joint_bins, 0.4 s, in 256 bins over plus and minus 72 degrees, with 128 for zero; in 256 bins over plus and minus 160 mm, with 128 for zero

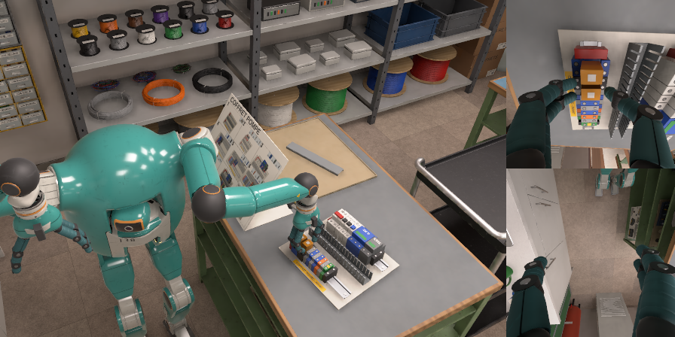R joints 142 78 -75 99 129 -115 -28, 377 -225 385, 0 0 -100, 0 100 0, 126, tips 0 -75 146, 12 74 147, -12 74 147. L joints 127 7 117 120 90 74 -1, 387 456 72, 12 7 -99, -15 99 5, 40, tips 0 29 145, 12 -28 146, -12 -28 146. Torso joints 439. Base. Camera 1123 -130 1215, -66 35 -67, 45 89 2

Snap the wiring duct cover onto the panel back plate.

128 128 128 128 128 128 128 255 128 128 128 128 128 128 128 128 128 130 144 117 122 116 134 122 109 128 134 128 128 123 128 128 122 128 128 128 128 128
